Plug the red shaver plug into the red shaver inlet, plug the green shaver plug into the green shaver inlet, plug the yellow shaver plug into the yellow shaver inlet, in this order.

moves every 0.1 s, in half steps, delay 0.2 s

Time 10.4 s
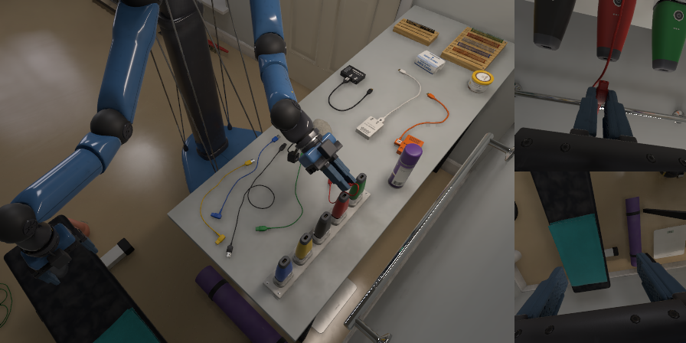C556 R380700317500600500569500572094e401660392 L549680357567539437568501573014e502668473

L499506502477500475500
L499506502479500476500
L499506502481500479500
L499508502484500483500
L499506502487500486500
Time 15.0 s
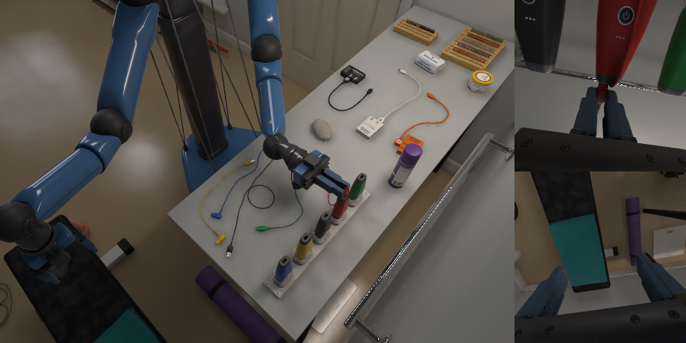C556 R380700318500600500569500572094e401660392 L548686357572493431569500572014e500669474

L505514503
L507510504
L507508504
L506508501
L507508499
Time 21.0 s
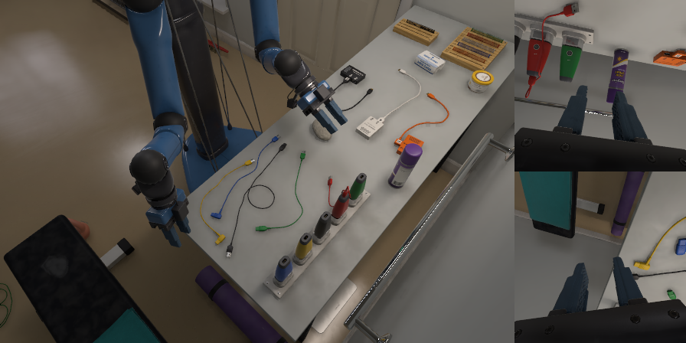C556 R448703336514595471532524592036e429690420 L554686415560553440570500571036e503698515

R601506527506476497500 L562492584511496510500
R603508528508478497500 L559494578510498507500
R603512528509478496500 L548494561506498505500
R599514526513478497500 L534494542504498505500
R593520525515480501500 L518498523
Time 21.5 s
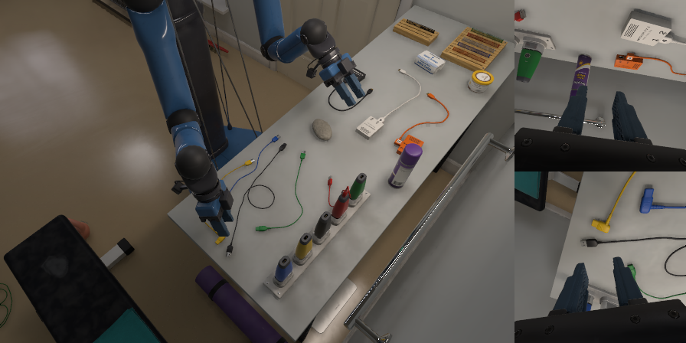C556 R477706344522596480512517598036e439689421 L569684436555563446570500572036e508699521

R585526523519484503500
R557530516518488505500 L502500501
R529526508515494506500
R511516505510498503500
hold
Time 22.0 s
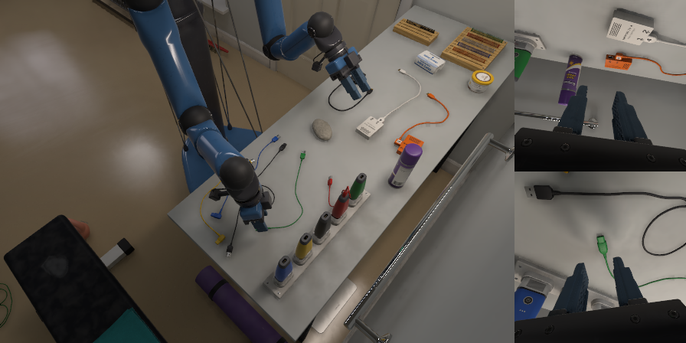C556 R496714349520598500498500600036e448683416 L572684439555565447569500572036e509699522

hold
R498498499
R500500500500500500492
R500510500499500506500
R502522501498498512500
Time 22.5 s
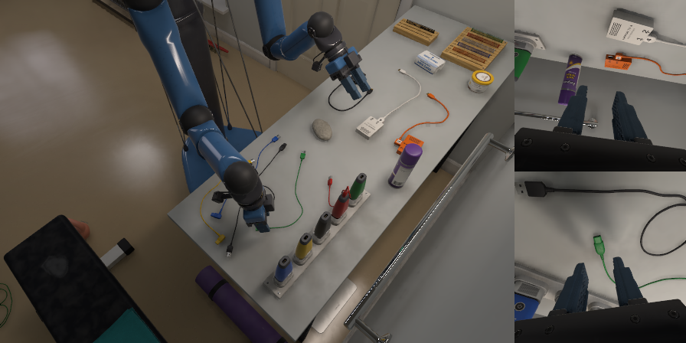C556 R496714349520598501498500600036e449682416 L571684439555565447569500572036e509699522

R502526501498496517500
R499528502499498520500
R499528502500498518500
R497528501499498515500
R497526501499498511500
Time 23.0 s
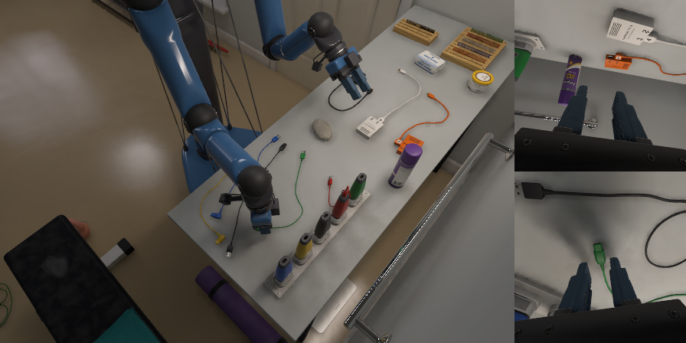C556 R496721350505600500496500600028e453681416 L572684439555565447569500572036e509699522

R499524502
R500514500
hold
hold
R500506500500500500472
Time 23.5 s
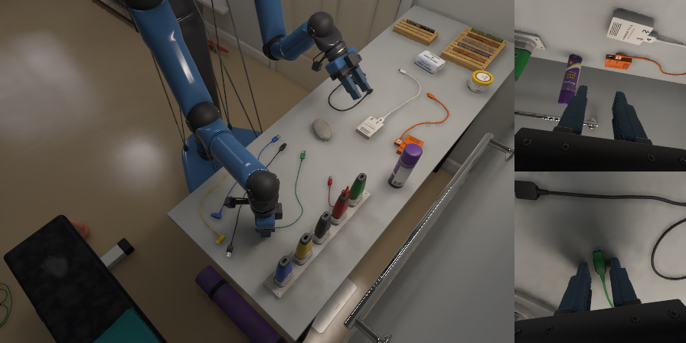C556 R496725350500600500495500600028e454680416 L571684439555565447569500572036e509699522

hold
hold
hold
hold
hold
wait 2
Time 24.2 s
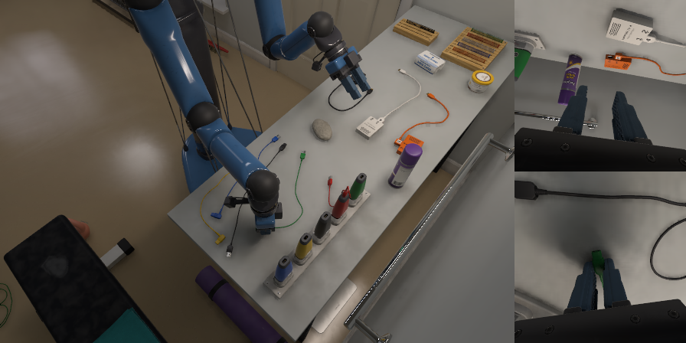C556 R496725350500600500495500600014e454680416 L571684440555565447569500572036e509699522

R497496501494500495500
R496484503487500491500
R497464510480502487500
R502448519475502483500
R509440527474506480500
R518436530474510480500
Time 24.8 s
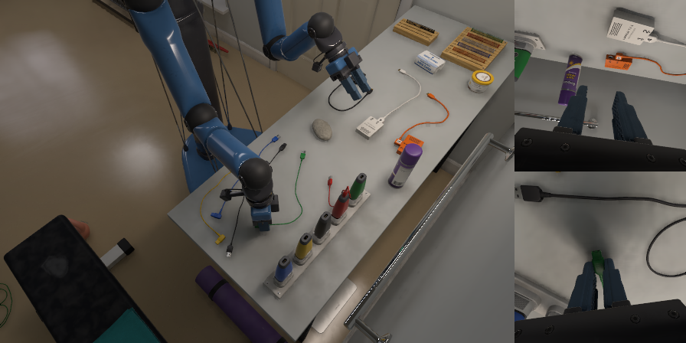C556 R496718352510598485497515599014e449688424 L572684439555565447569500572036e509699522

R533434533478514477500 L500500500
R544436536483516476500
R557438538486516475500
R567440541491518473500
R575442543496518473500
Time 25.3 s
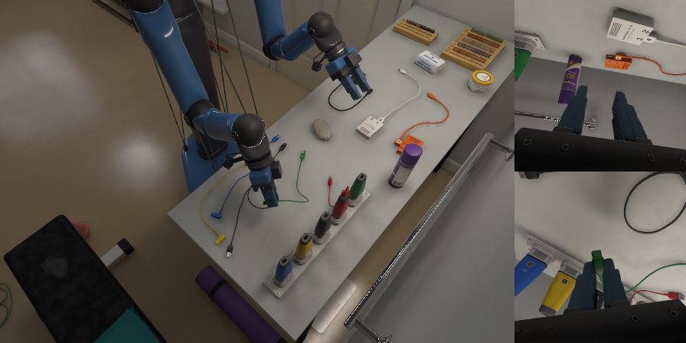C556 R508699363529588462518534592014e448693434 L571684439555565447569500572036e509699522

R581448539499518472500
R585454535505518473500
R586458533508520475500
R591464529509520478500
R594468524513520480500
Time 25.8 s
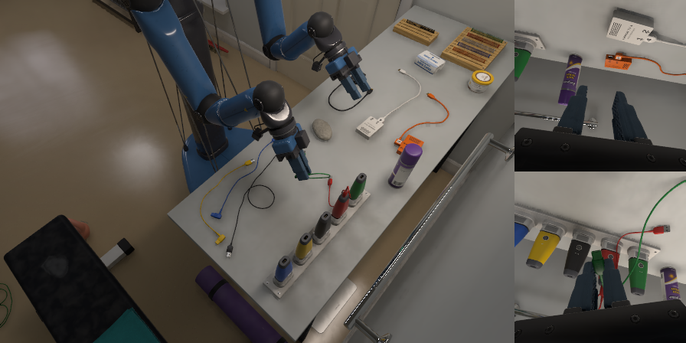C556 R529687372541581458540525588014e458690436 L571684439555565447569500572036e509699522

R596472516518522482500
R594478506520524488500
R587484493519524494500
R574490482519524498500
R554494478517518502500
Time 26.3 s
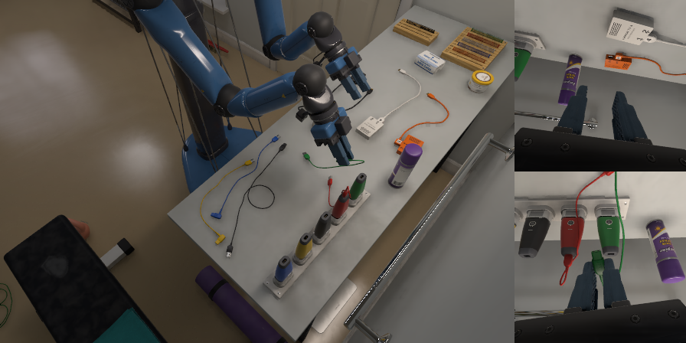C556 R555680375542582461561505579014e475678433 L571684439555565447569500572036e509699522

R533498479511512505500
R514500485505506503500
R503498495502502501500
hold
hold
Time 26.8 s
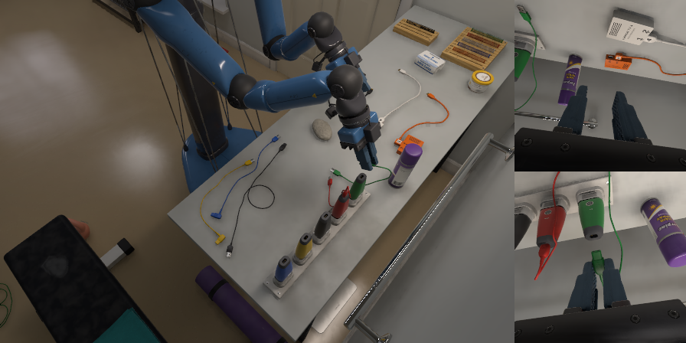C556 R564679371536586465569500572014e483667428 L571684439555565447569500572036e509699522

hold
R501502498496500495500
R502502496489500490500
R502502496485500486500
R502500496481500479500
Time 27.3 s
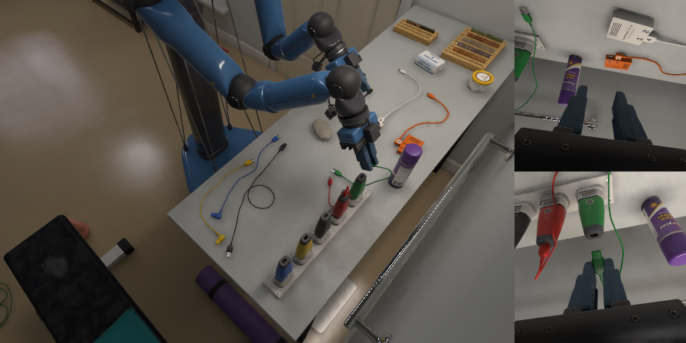C556 R564680370540583461569500572014e481669430 L572684439555565447569500572036e509699522

R501500498479500476500
R500500500477500475500
R500500500474500476500
R500500500474498473500
R497500501474498473500
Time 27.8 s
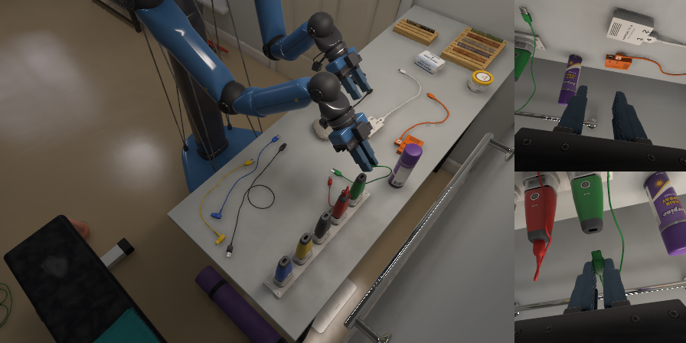C556 R564680370555564447569500572014e472682437 L571684439555565447569500572036e509699522

R496502503474500473500
R496504503474500473500
R497504501475500474500
R497504501475500474500
R496506503477500475500
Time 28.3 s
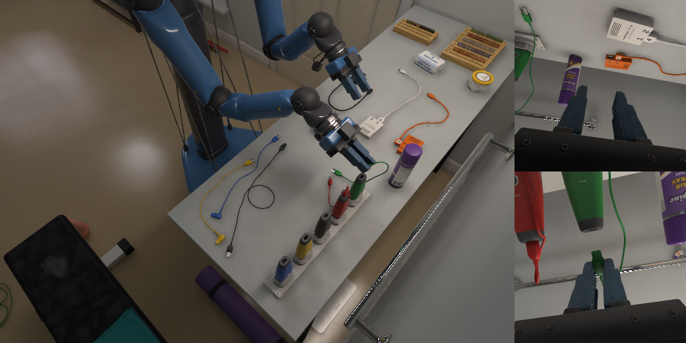C556 R563681370568533435569500572014e459692445 L571684439555565447569500572036e509699522

R495506504478500477500
R496506503481500481500
R496506503484500483500
R496508503489500487500
R499512502492500494500
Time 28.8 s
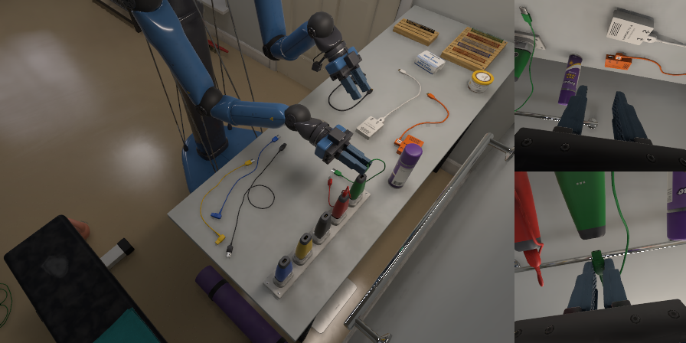C556 R562682371572505431569500572014e452696450 L571684439555565447569500572036e509699522

R502514501497500496500
hold
hold
hold
hold
